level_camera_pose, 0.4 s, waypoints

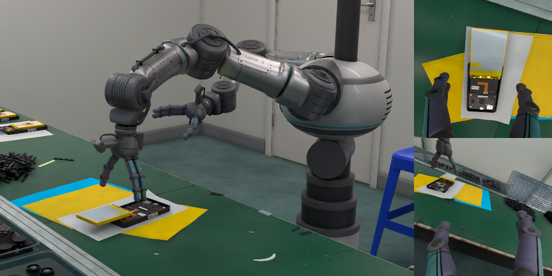R -79 331 1406, -71 24 -67, -70 -41 59, 83, tips 0 -50 96, 8 49 97, -8 49 97. L -149 370 1074, -9 99 -7, -75 -2 67, 83, tips 0 50 95, 8 -49 97, -8 -49 97. Camera 1183, 0 25 97, 100 -1 0
R480583602429524433430459559083t500500500i500500500m500500500 L463592519491599493425498567083t500500500i500500500m500500500

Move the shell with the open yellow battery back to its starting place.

R480583602430525433430460559083 L473583520491599493426498567083
